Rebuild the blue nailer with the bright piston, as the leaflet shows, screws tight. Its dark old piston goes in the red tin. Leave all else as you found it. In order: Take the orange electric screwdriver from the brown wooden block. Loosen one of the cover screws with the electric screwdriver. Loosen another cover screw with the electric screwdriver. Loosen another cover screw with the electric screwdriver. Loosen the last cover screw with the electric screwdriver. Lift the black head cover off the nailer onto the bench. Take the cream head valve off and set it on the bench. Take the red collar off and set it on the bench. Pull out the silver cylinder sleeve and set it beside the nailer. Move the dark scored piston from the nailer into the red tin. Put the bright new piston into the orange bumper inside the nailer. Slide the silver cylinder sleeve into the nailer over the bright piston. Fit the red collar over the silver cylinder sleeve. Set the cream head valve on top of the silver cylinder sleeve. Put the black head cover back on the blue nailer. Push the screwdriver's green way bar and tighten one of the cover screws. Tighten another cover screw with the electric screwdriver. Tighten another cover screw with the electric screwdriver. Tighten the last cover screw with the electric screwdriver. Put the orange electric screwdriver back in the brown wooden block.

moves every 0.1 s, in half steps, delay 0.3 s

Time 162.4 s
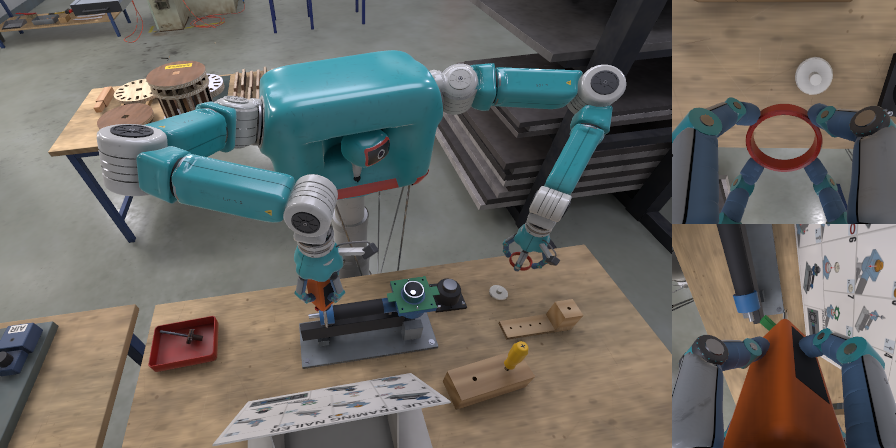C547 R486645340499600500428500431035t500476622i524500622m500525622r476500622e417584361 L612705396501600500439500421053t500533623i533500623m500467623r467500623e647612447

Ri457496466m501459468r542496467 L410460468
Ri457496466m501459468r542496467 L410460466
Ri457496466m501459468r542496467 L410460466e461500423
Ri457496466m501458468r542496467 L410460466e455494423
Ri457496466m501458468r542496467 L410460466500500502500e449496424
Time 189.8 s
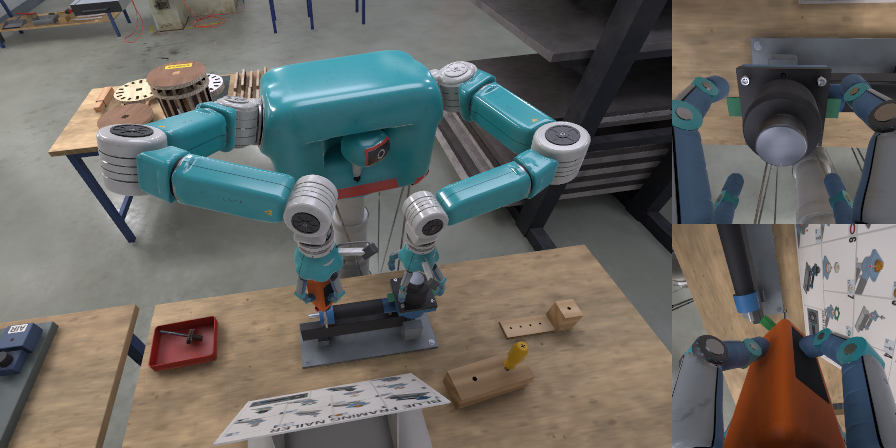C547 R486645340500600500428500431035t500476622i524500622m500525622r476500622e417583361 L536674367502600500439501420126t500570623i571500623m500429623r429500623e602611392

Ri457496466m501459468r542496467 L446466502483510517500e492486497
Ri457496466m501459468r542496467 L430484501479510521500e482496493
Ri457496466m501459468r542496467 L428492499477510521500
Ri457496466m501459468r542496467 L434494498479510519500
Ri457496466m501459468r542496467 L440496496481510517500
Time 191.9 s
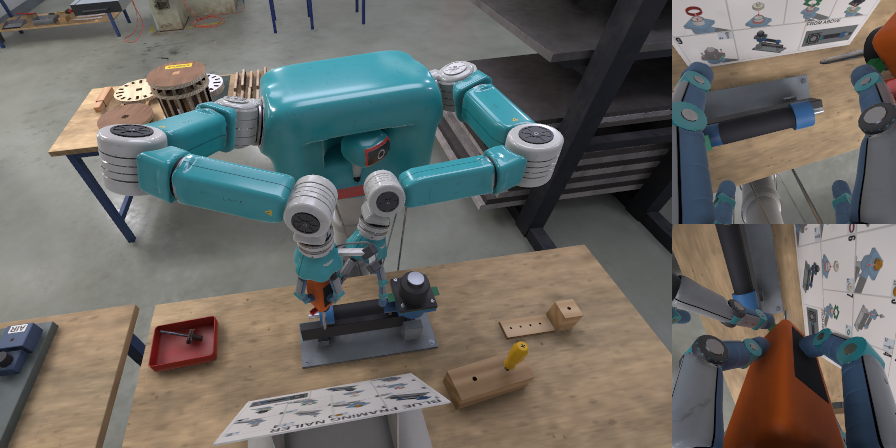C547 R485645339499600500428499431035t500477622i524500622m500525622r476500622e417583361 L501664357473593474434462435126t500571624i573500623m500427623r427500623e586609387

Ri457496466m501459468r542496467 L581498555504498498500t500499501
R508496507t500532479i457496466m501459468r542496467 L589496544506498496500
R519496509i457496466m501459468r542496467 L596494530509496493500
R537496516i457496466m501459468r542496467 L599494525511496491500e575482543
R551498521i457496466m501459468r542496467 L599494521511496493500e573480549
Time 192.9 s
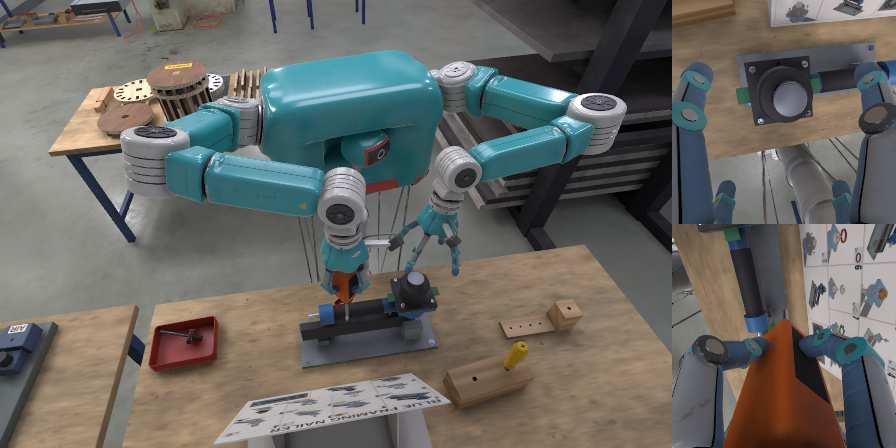C547 R501646346499600500428500430035t500476622i524500622m500525622r476500622e431583359 L547663374483597483435476428126t500573623i573500623m500427623r427500623e624604407

R580500533i457496466m501459468r542496467e578498509 L599494521509494491500
R572502533i457496466m501459468r542496467 L599494521511494491500
R560506528i457496466m501459468r542496467 L599494521511496491500
R543512519i457496466m501459468r542496467 L597494518509496493500
R521518509i457496466m501459468r542496467 L595494518509496491500
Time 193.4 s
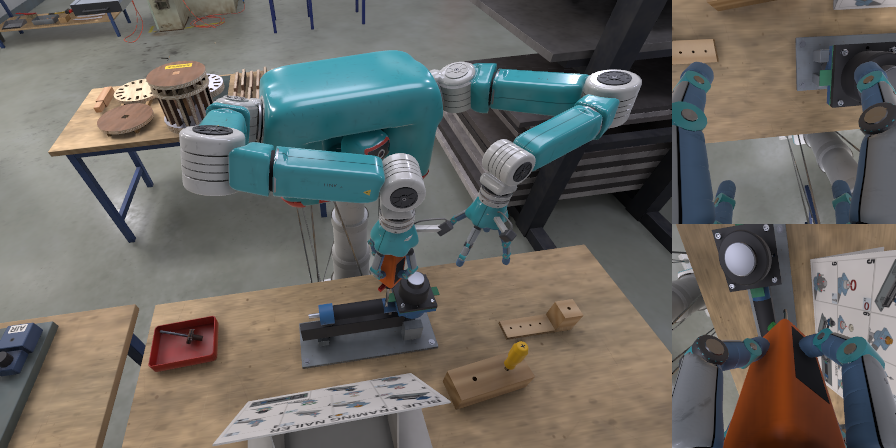C547 R523647354499600500428500431035t500476622i524500622m500525622r476500622e452584360 L575662379492599492437489424126t500573623i573500623m500427623r427500623e638601425

R508516505i457496466m501459468r542496467 L583494517509496491500e517488547
Ri457496466m501459468r542496467 L567494514507496492500e511484539
R498498502i457496466m501459468r542496467 L544494509e506492524
Ri457496466m501459468r542496467 L520498505
Ri457496466m501459468r542496467 L504498502
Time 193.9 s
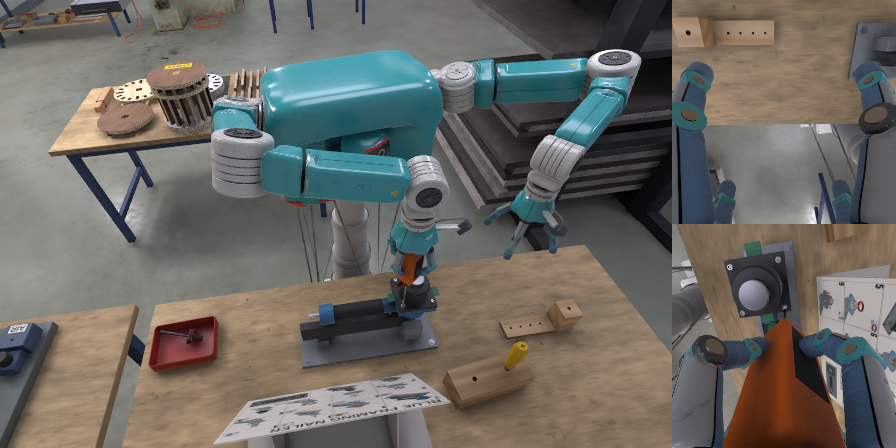C547 R530651357499600500428500431035t500476622i524500622m500525622r476500622e459587361 L599662383499600499439499421126t500573623i573500623m500427623r427500623e644598440

Ri457496466m501459468r542496467
Ri457496466m501459468r542496467
Ri457496466m501459468r542496467
Ri457496466m501459468r542496467
R502494504i457496466m501459468r542496467
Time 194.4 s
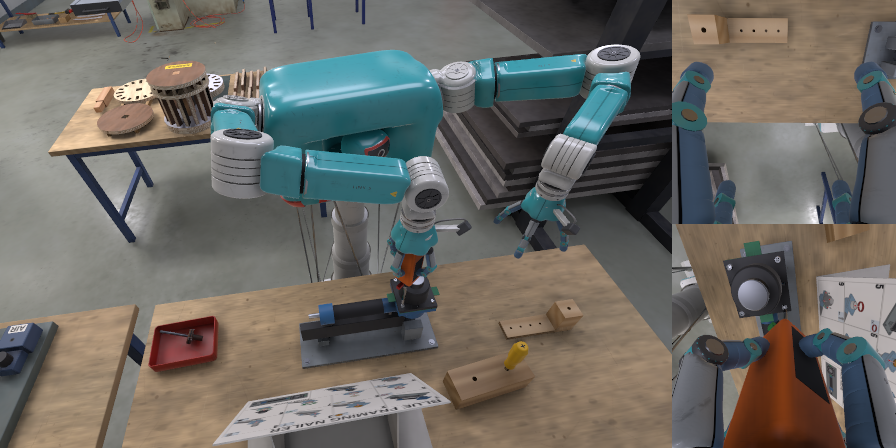C547 R530652357499600500428500431035t500476622i524500622m500525622r476500622e459587361 L601662383500600500439500421126t500573623i573500623m500427623r427500623e644598441

Ri457496466m501459468r542496467
Ri457496466m501459468r542496467
Ri457496466m501459468r542496467
Ri457496466m501459468r542496467
Ri457496466m501459468r542496467
R502496502i457496466m501459468r542496467
R502502504i457496466m501459468r542496467
R500506504i457496466m501459468r542496467
R500506502i457496466m501459468r542496467
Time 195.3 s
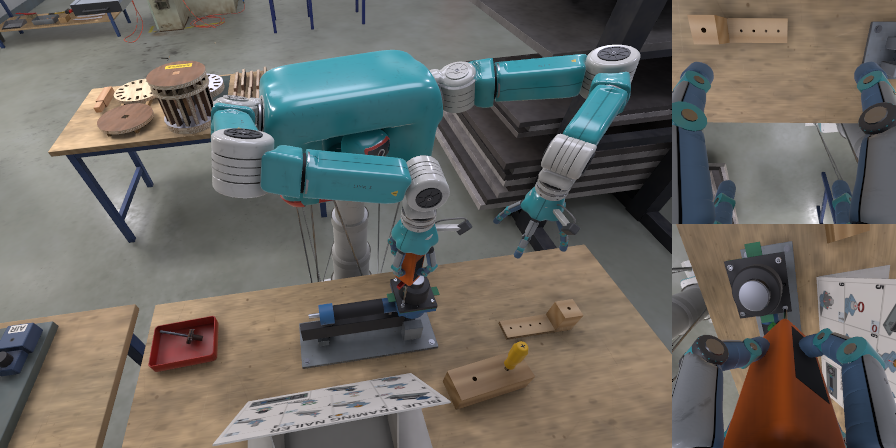C547 R530651357499600500428500431035t500476622i524500622m500525622r476500622e459587361 L601662383500600500439500421126t500573623i573500623m500427623r427500623e644598441

R500504502i457496466m501459468r542496467
R500504502i457496466m501459468r542496467
R498508504t500531480i457496466r542496467
R498508502i457496466m501459469r542496467
R498510502i457496466m501459469r542496467
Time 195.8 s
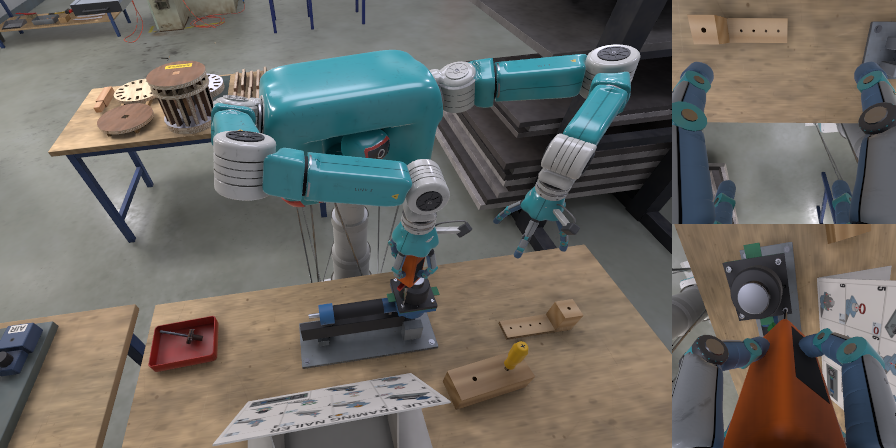C547 R530653357499600500428500431035t500476622i524500622m500525622r476500622e459588361 L601662383500600500439500421126t500573623i573500623m500427623r427500623e644598441

Rt500532479i457496466m501459468r542496467
R498512502i457496466m501459468r542496467
Rt500531480i457496466m501459469r542496467
Ri457496466m501459469r542496467
Ri457496466m501459469r542496467
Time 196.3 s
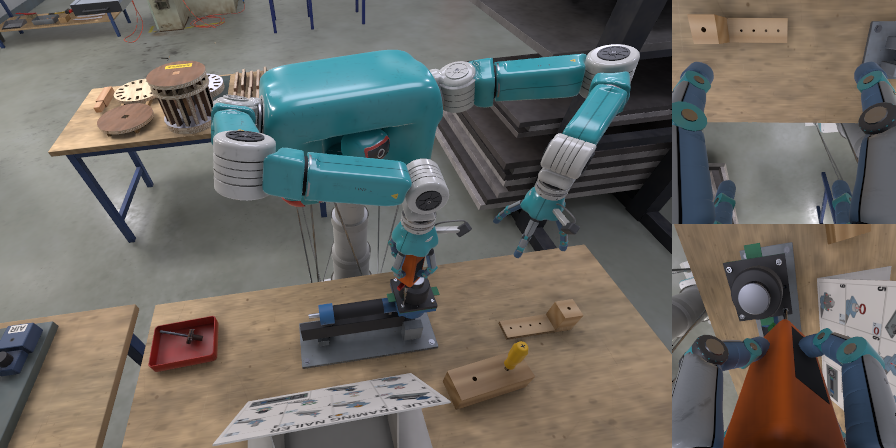C547 R530653357500600500428500431035t500476622i524500622m500525622r476500622e459588360 L601662383500600500439500421126t500573623i573500623m500427623r427500623e644598441

Ri457496466m501459469r542496467
R498512502i457496466m501459469r542496467
Ri457496466m501459469r542496467
Ri457496466m501459469r542496467
R498512500i457496466m501459469r542496467
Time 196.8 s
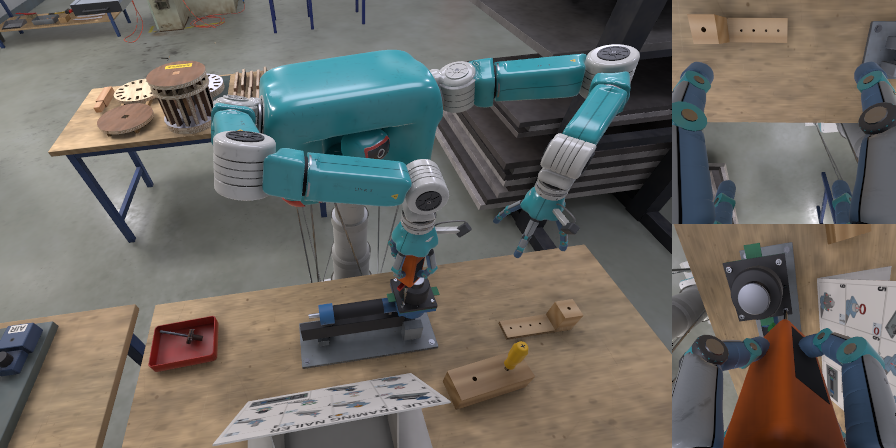C547 R530654357500600500428500431035t500476622i524500622m500525622r476500622e459588360 L601662383500600500439500421126t500573623i573500623m500427623r427500623e644598441

Ri457496466m501459469r542496467
R498512502i457496466m501459469r542496467
Ri457496466m501459469r542496467
Ri457496466m501459469r542496467
R498512500i457496466m501459469r542496467
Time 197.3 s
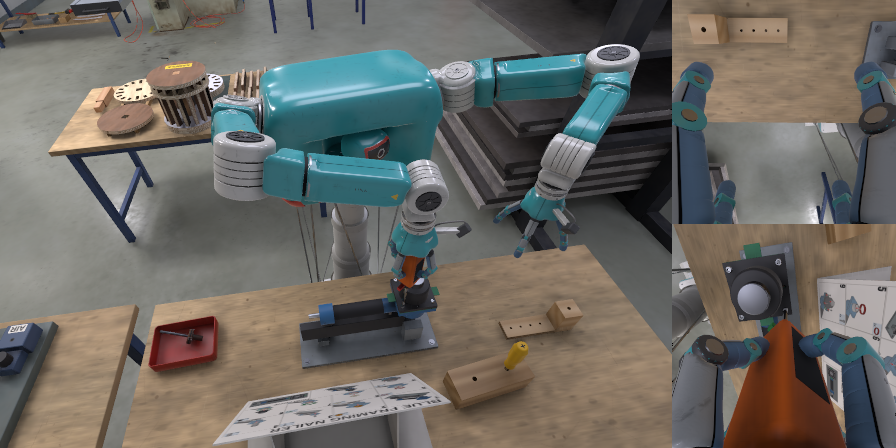C547 R530654357500600500428500431035t500476622i524500622m500525622r476500622e459588360 L601662383500600500439500421126t500573623i573500623m500427623r427500623e644598441

Ri457496466m501459469r542496467
R498512502i457496466m501459469r542496467
Ri457496466m501459469r542496467
Ri457496466m501459469r542496467
Ri457496466m501459469r542496467
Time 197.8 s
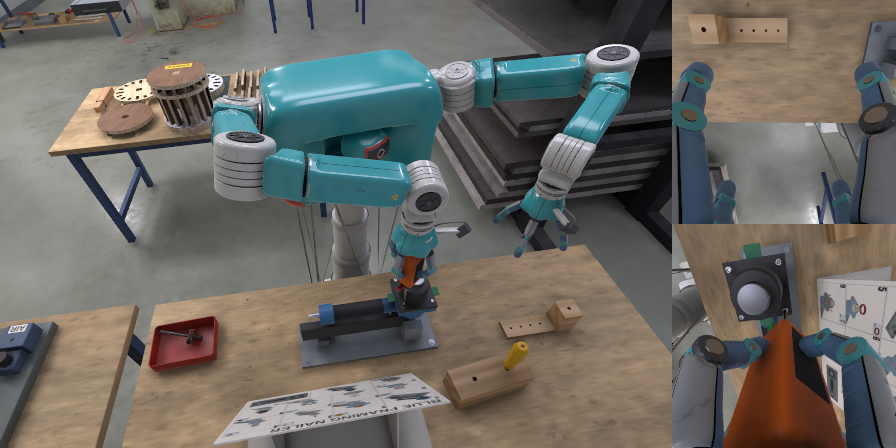C547 R530654357500600500428500431035t500476622i524500622m500525622r476500622e459588360 L601662383500600500439500421126t500573623i573500623m500427623r427500623e644598441

R498512500i457496466m501459469r542496467
Ri457496466m501459469r542496467
R498512502i457496466m501459469r542496467
Ri457496466m501459469r542496467
R498512502i457496466m501459469r542496467
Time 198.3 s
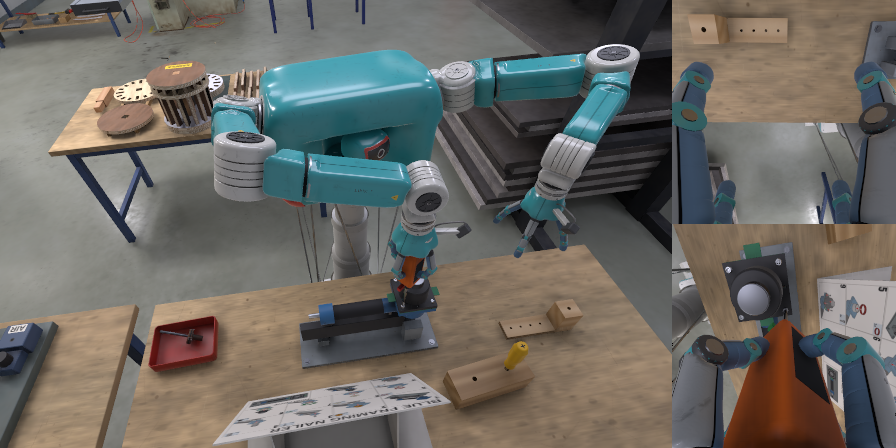C547 R530654357500600500428500431035t500476622i524500622m500525622r476500622e459589360 L601661383500600500439500421126t500573623i573500623m500427623r427500623e644598441

Ri457496466m501459469r542496467
Ri457496466m501459469r542496467
R498514500i457496466m501459469r542496467
Ri457496466m501459469r542496467
Ri457496466m501459469r542496467
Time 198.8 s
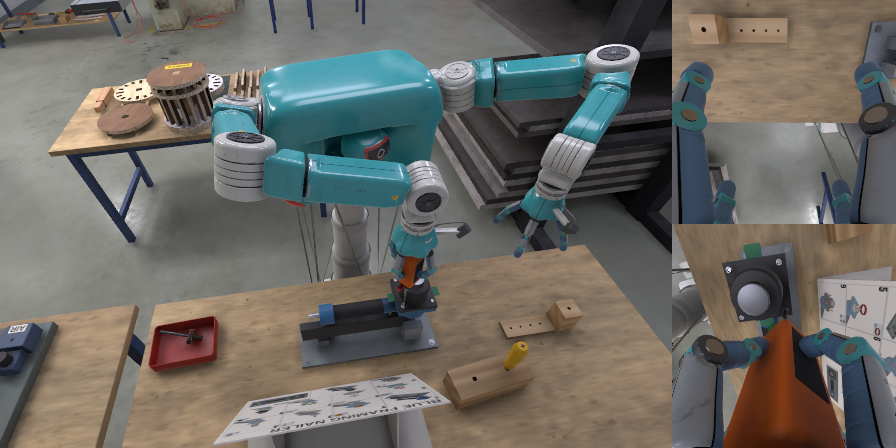C547 R530655357500600500428500431035t500476622i524500622m500525622r476500622e459589360 L601662383500600500439500421126t500573623i573500623m500427623r427500623e644598441

R498512502i457496466m501459469r542496467
Ri457496466m501459469r542496467
Ri457496466m501459469r542496468
Ri457496466m501459469r541496468
Ri457496466m501459469r541496467
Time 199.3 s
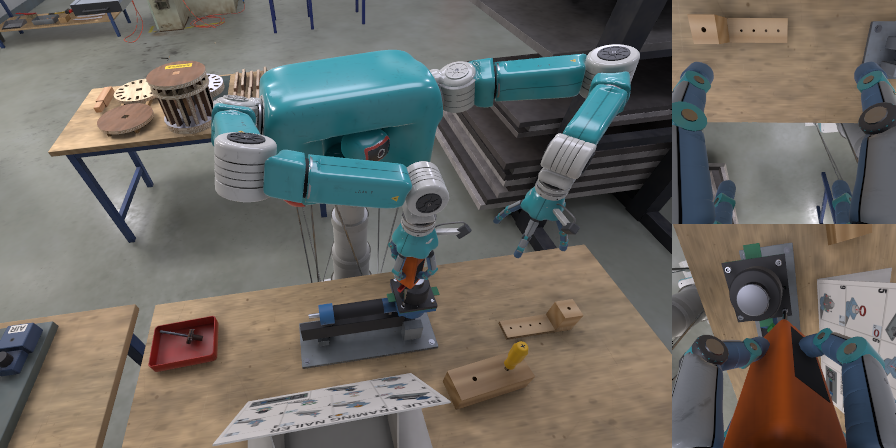C547 R530655357500600500429500430035t500476622i524500622m500525622r476500621e459589360 L601662383500600500439500421126t500573623i573500623m500427623r427500623e644598441

Ri457496466m501459469r541496468
Ri457496466m501459469r541496468
Ri457496466m501459469r541496468
Ri457496466m501459469r541496468
R498512502i457496466m501459469r541496468
Ri457496466m501459469r541496468
Ri457496466m501459469r541496468
Ri457496466m501459469r541496468
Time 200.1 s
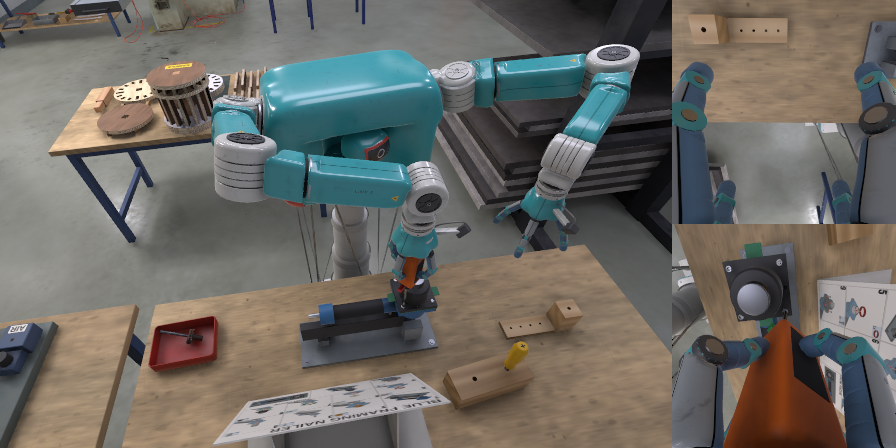C547 R530655357500600500430500429035t500476622i524500622m500525622r476500621e459589360 L601661383500600500439500421126t500573623i573500623m500427623r427500623e644598441

Ri457496466m501459469r541496468
Ri457496466m501459469r541496468
Ri457496466m501459470r541496468
Ri457496466m501459470r541496468
R498512502500498500500i457496466m501459469r541496468
R498508502500490500500t500531479i457496466m501459469r541496468
R498500500502490500500i457496466m501459469r541496468
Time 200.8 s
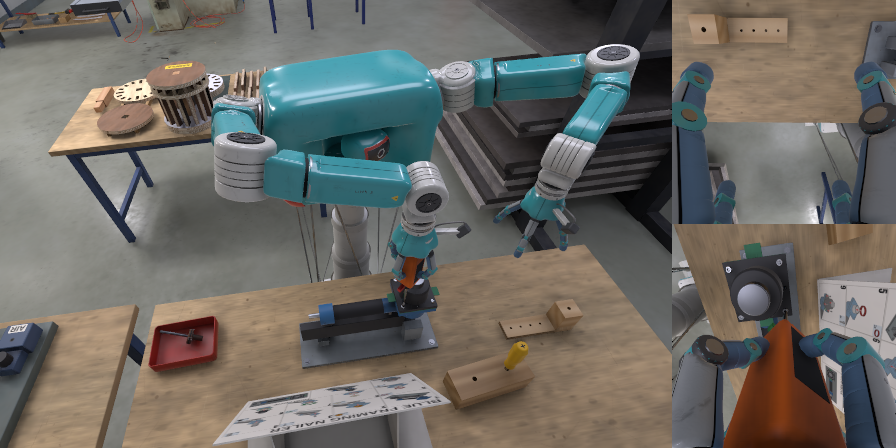C547 R530655357500600500429500430035t500476622i524500622m500525622r476500621e459589360 L601661383500600500439500421126t500573623i573500623m500427623r427500623e644598441

R498488500i457496466m501459469r541496468
R491474509500496500500t500532479i457496466m501459469r541496468
R483460521500490500500i457496466m501459469r541496468
R477466543500482500500i457496466m501459469r541496468
R478482567500472500500i457496465m501459469r541496467
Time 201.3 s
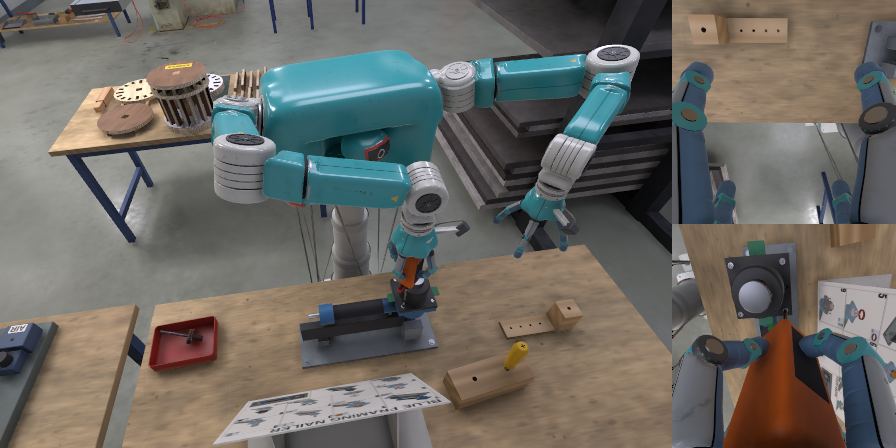C547 R530654357499600501433500426035t500476622i524500622m500525622r476500622e458588360 L601662383500600500439500421126t500573623i573500623m500427623r427500623e644598441

R497494576500464500500i457496465m501459469r541496467
R523496576502462500500i457496465m501459469r541496468
R548496561502464500500i457496466m501459469r541496468
R565496540500466500500i457496466m501459469r541496468e567508522
R567496516500472500500i457496466m501459469r541496468e563508524
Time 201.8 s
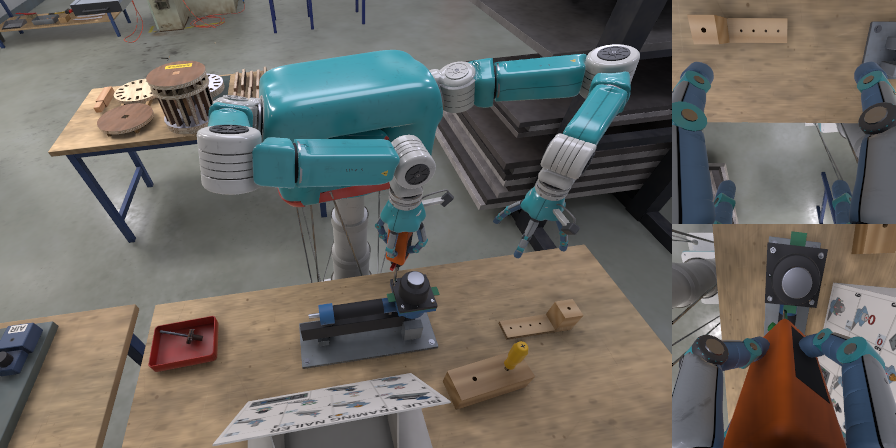C547 R527649372499600500453500411035t500476622i524500622m500525622r476500621e458585361 L601661383500600500439500421126t500573623i573500623m500427623r427500623e644598441

R558496498500478500500i457496465m501459469r541496468
R541502491500488498500i457496465m501459469r541496468
R522510493500498498500i457496465m501459469r541496468
R510510497i457496465m501459469r541496468
Ri457496465m501459469r541496468
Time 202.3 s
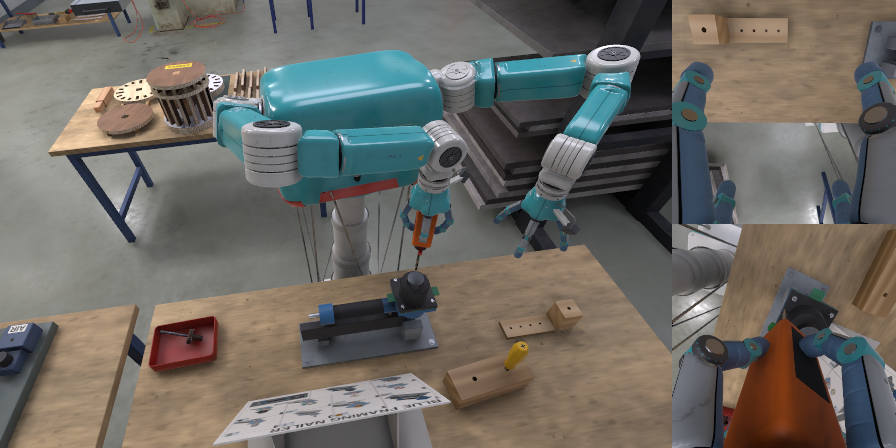C547 R543649378499600501478501402035t500476622i524500622m500525622r476500622e473588367 L601662383500600500439500421126t500573623i573500623m500427623r427500623e644598441

Ri457496465m501459469r541496468
Ri457496465m501459469r541496468
Ri457496465m501459469r541496468
Ri457496465m501459469r541496468
R500498502i457496465m501459469r541496468
R498502500i457496465m501459469r541496468
R498508500i457496465m501459469r541496468
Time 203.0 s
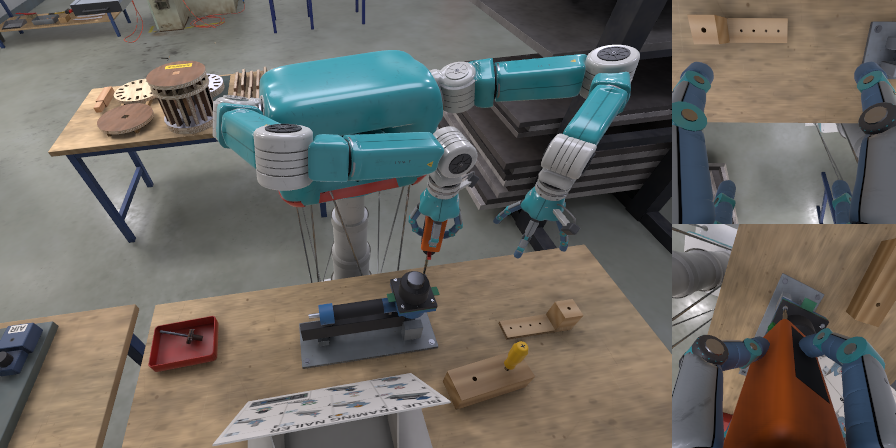C547 R545651377500600501478501402035t500476622i524500622m500525622r476500622e474589367 L601662383500600500439500421126t500573623i573500623m500427623r427500623e644598441

R498508502i457496465m501459469r541496468
R500508504i457496465m501459469r541496468
R500506502t500531479i457496465m501459469r541496468
R498508502t500531480i457496465m501459469r541496468
R498510502i457496465m501459469r541496468
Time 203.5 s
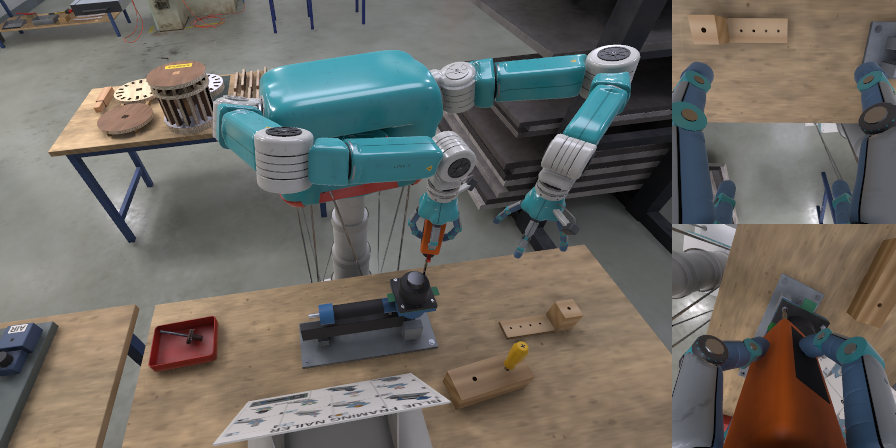C547 R545653377500600501478501402035t500476622i524500622m500525622r476500621e474590366 L601662383500600500439500421126t500573623i573500623m500427623r427500623e644598441

Ri457496465m501459469r541496468
R498512502i457496465m501459469r541496468
Ri457496465m501459469r541496468
Ri457496465m501459469r541496468
Ri457496465m501459469r541496468
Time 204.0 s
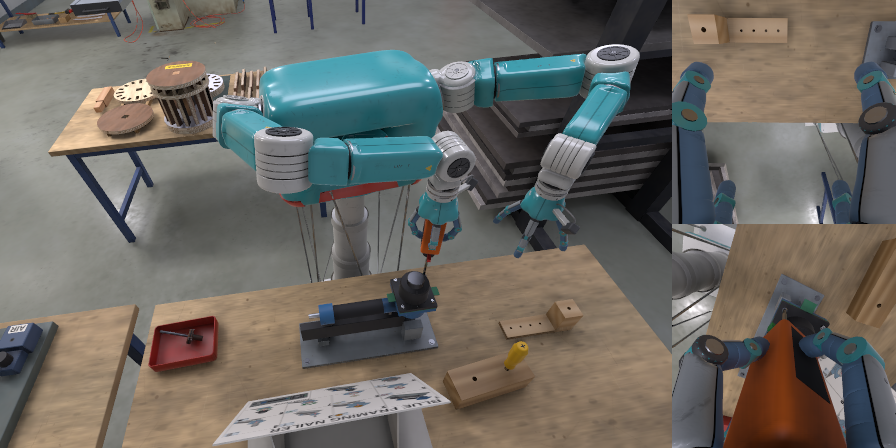C547 R545654377500600501478501402035t500476622i524500622m500525622r476500621e474591366 L601662383500600500439500421126t500573623i573500623m500427623r427500623e644598441

Ri457496465m501459469r541496468
Ri457496465m501459469r541496468
Ri457496465m501459469r541496468
R500510502i457496465m501459469r541496468
Ri457496465m501459469r541496468
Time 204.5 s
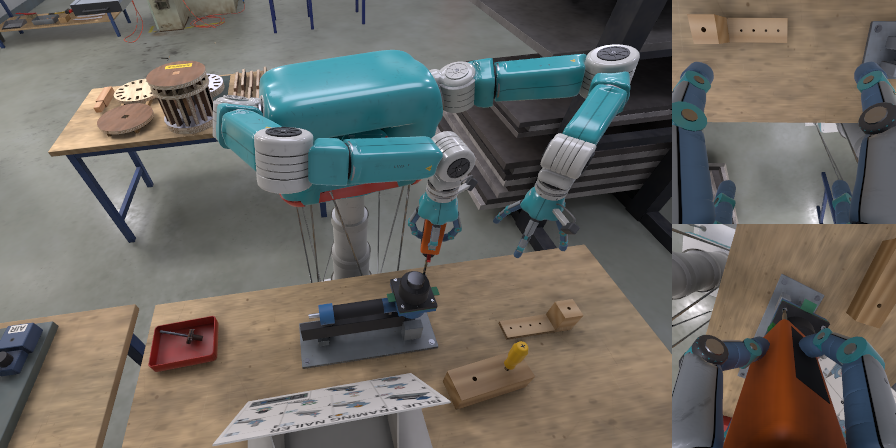C547 R545654377500600501478501402035t500476622i524500622m500525622r476500621e474591366 L601662383500600500439500421126t500573623i573500623m500427623r427500623e644598441

R498512502i457496465m501459469r541496468
Ri457496465m501459469r541496468
Ri457496466m501459470r541496469
Ri457496465m501459469r541496468
Ri457496465m501459469r541496468
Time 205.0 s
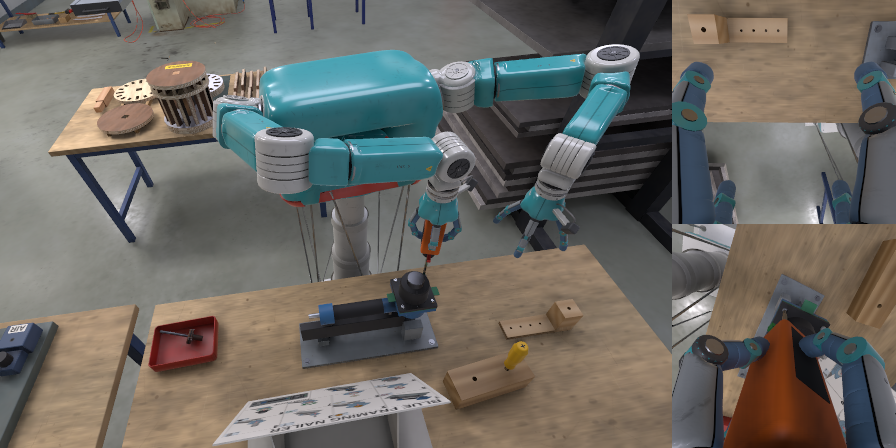C547 R545654377500600501478501402035t500476622i524500622m500525622r476500621e474591366 L601661383500600500439500421126t500573623i573500623m500427623r427500623e644598441

Ri457496465m501459469r541496468
R498512500i457496465m501459469r541496468
Ri457496465m501459469r541496468
Ri457496466m501459470r541496469
Ri457496466m501459470r541496469
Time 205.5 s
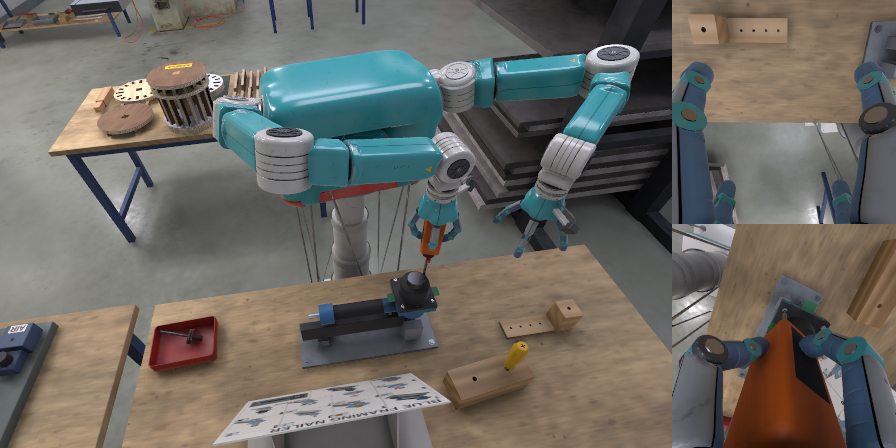C547 R545654377500600501478501402035t500476622i524500622m500525622r476500621e474591366 L601661383500600500439500421126t500573623i573500623m500427623r427500623e644598441

R500512502i457496465m501459469r541496468
Ri457496465m501459469r541496468
R498512502i457496466m501459470r541496469
Ri457496465m501459469r541496468
Ri457496465m501459469r541496468
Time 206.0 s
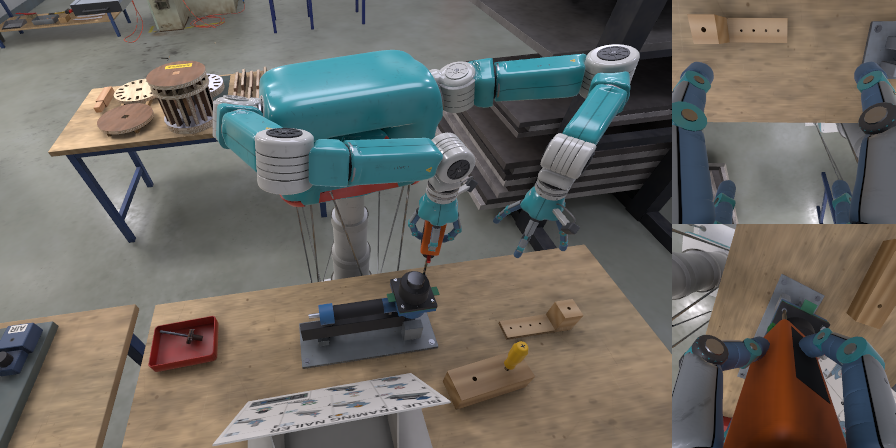C547 R545654377500600501478501402035t500476622i524500622m500525622r476500621e474591366 L601661383500600500439500421126t500573623i573500623m500427623r427500623e644598441

Ri457496465m501459469r541496468
Ri457496465m501459469r541496468
R498512502i457496465m501459469r541496468
Ri457496465m501459469r541496468
Ri457496466m501459470r541496469
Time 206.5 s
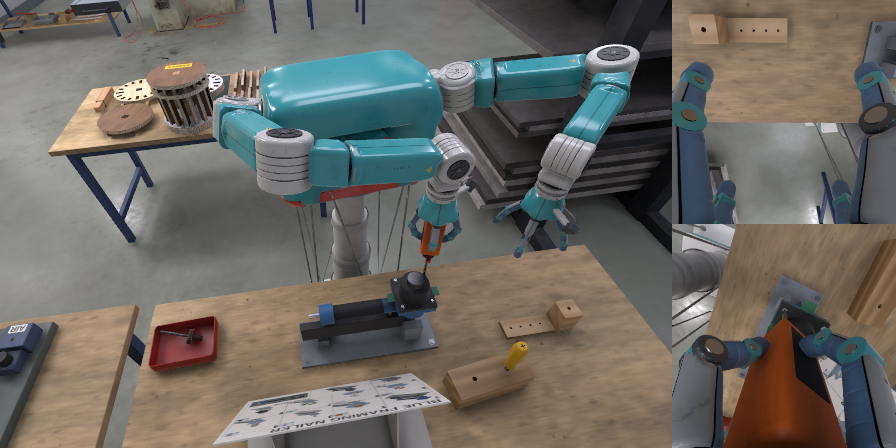C547 R545655377500600501478501402035t500476622i524500622m500525622r476500621e474591366 L601662383500600500439500421126t500573623i573500623m500427623r427500623e644598441

R498512500i457496466m501459470r541496469
Ri457496466m501459470r541496469
Ri457496465m501459470r541496469
Ri457496465m501459470r541496469
Ri457496466m501459470r541496469
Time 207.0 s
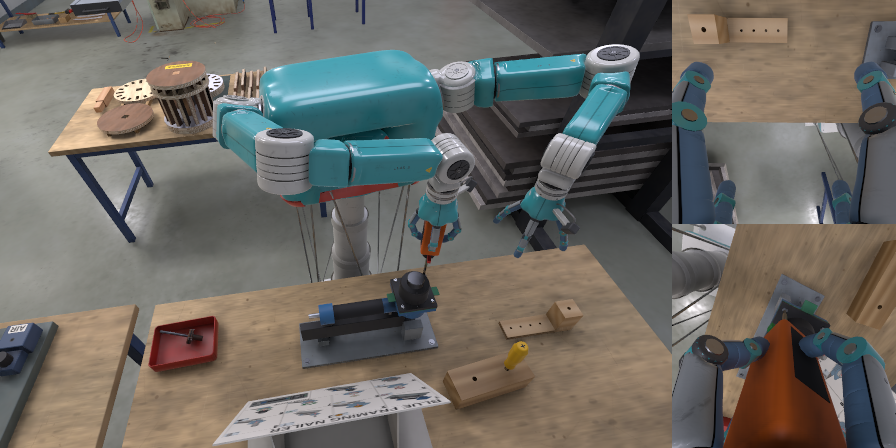C547 R545655377500600501479501402035t500476622i524500622m500525622r476500621e474591366 L601661383500600500439500421126t500573623i573500623m500427623r427500623e644598441

Ri457496466m501459470r541496469
R498512502i457496465m501459469r541496469
Ri457496465m501459470r541496469
Ri457496465m501459470r541496469
R498512502500502500500i457496465m501459470r541496469
R498510502500492500500i457496466m501459470r541496469
R498506500500484502500i457496465m501459470r541496469
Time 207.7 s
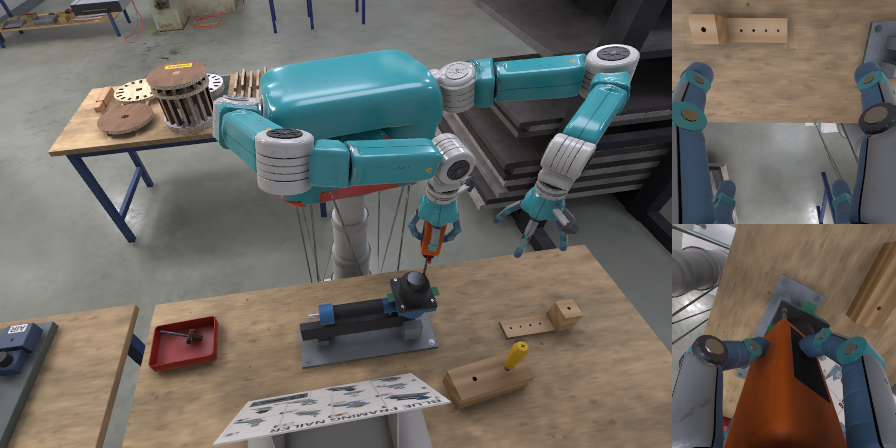C547 R545655377500600501480501402035t500476622i524500622m500525622r476500621e474591366 L601661383500600500439500421126t500573623i573500623m500427623r427500623e644598441

R498494500t500531479i457496465m501459469r541496469
R502482498500492500500i457496465m501459469r541496468
R511466489500478500500t500532478i457496465m501459469r541496468
R518462475500464500500i457496465m501459469r541496468
R521476457500454500500t500532479i457496465m501459469r541496468
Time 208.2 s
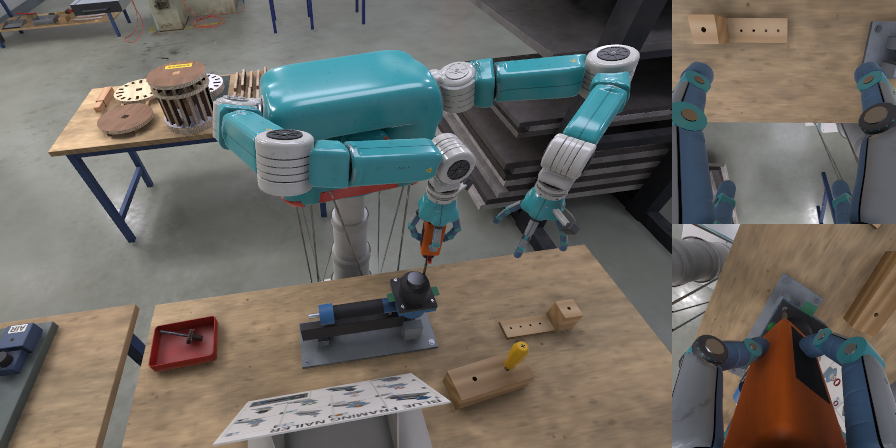C547 R545654377499600501489501401035t500476622i524500622m500525622r476500622e474591366 L601662383500600500439500421126t500573623i573500623m500427623r427500623e644598441

R518490441500450500500t500531479i457496465m501459469r541496468
R502496440498456500500i457496465m501459469r541496468
R489500453498468500500t500532479i457496465m501459469r541496468
R488506471i457496465m501459469r541495468
R493510486i457496465m501459469r541495468
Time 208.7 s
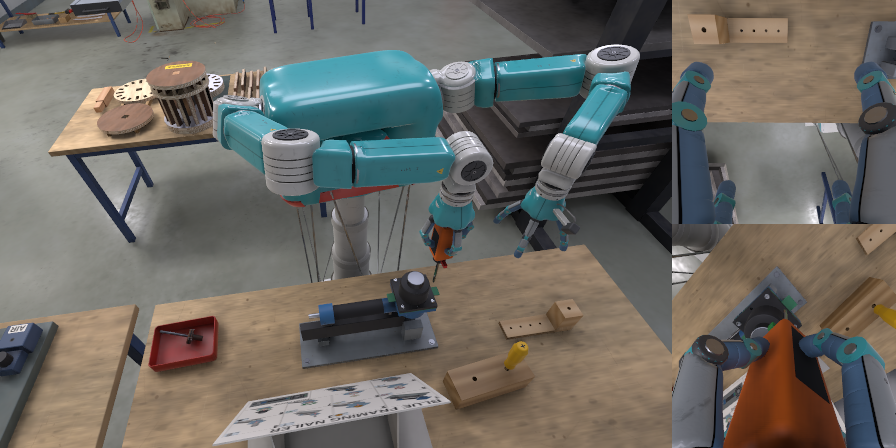C547 R549649365499600501526501404035t500476622i524500622m500525622r476500622e477594367 L601662383500600500439500421126t500573623i573500623m500427623r427500623e644598441

R496506496500502500500i457496465m501459469r541496468
Ri457496465m501459469r541495468
Ri457496465m501459469r541495468
R500494502i457496465m501459469r541495468
Ri457496465m501459469r541495468
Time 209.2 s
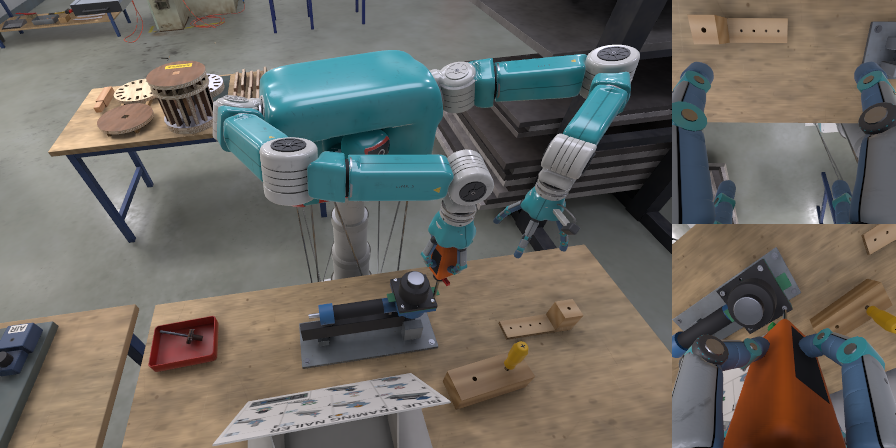C547 R547651359499600501535501406035t500476622i524500622m500525622r476500622e475596366 L601662383500600500439500421126t500573623i573500623m500427623r427500623e644598441

Ri457496465m501459469r541495468
R500498504i457496465m501459469r541495468
R500502504i457496465m501459469r541495468
R498506502i457496465m501459469r541495468
R498508502i457496465m501459469r541495468
R500510502i457496465m501459469r541495468
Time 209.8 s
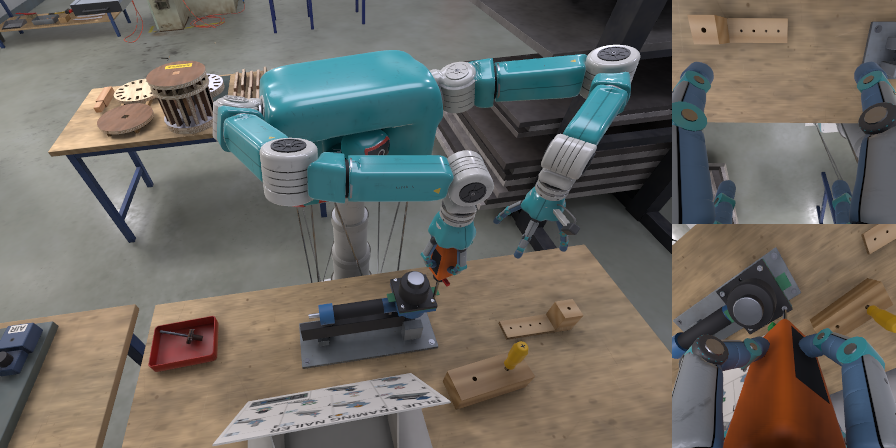C547 R547652359499600501535501406035t500476622i524500622m500525622r476500622e476596366 L601662383500600500439500421126t500573623i573500623m500427623r427500623e644598441

R500510502t500531480i457496465m501459470r541495469
R500512502i457496465m501459470r541495469
Ri457496465m501459470r541495469
Ri457496465m501459469r541495468
R498512502i457496465m501459470r541495469
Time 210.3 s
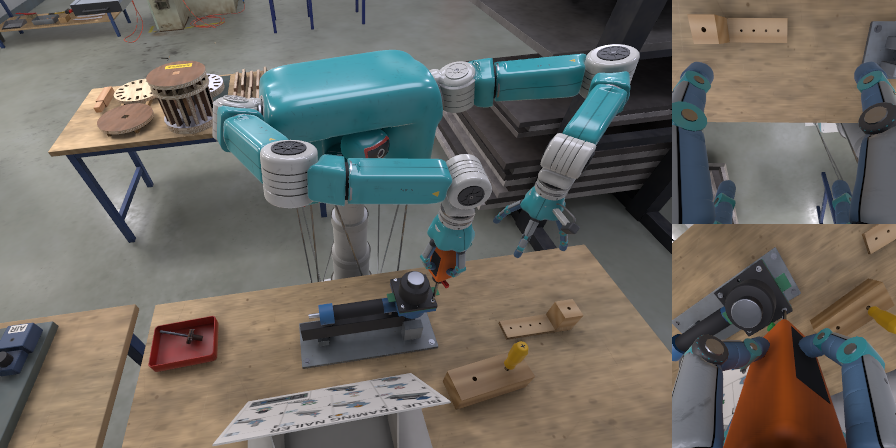C547 R547653359500600500535501406035t500476622i524500622m500525622r476500622e476597365 L601661383500600499439500421126t500573623i573500623m500427623r427500623e644598441

Ri457496465m501459470r541495469
Ri457496465m501459470r541495469
Rt500531479i457496465m501459469r541495468
Ri457496465m501459469r541495468
R500512500i457496465m501459470r541495469
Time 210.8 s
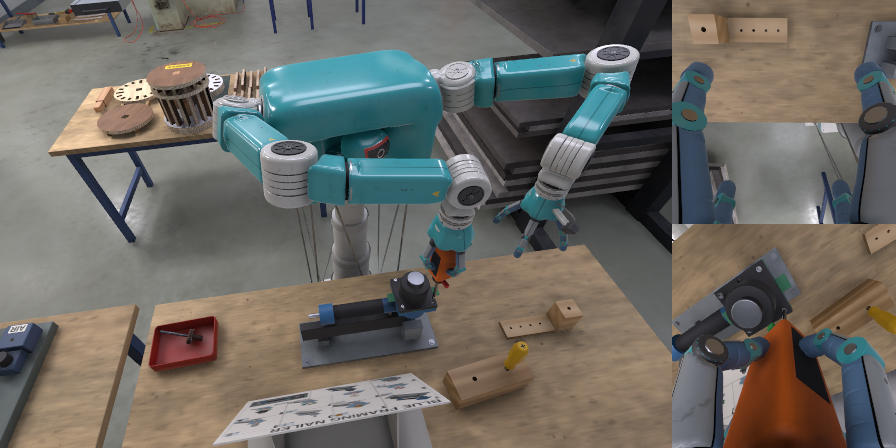C547 R547654359500600500535501406035t500476622i524500622m500525622r476500622e476597365 L601662383500600500439500421126t500573623i573500623m500427623r427500623e644598441

Rt500531480i457496465m501459470r541495469
R498512502i457496465m501459470r541495469
Ri457496465m501459470r541495469
Ri457496465m501459470r541495469
Ri457496465m501459470r541495469
